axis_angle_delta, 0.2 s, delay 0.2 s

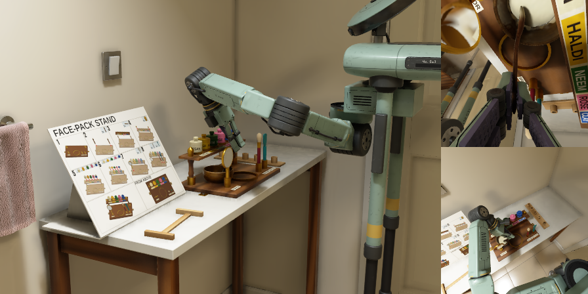R 564 134 932, -36 -36 -86, 87 -47 -16, 4. Base. Camera -208 1742 1324, 45 -87 -22, -89 -46 0

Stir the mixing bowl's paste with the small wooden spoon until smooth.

position: 1.7 -0.6 -0.3; rotation: -0.35 -0.80 -0.48 16.3; gripper: 0.0
base: 0.0 0.0 0.0
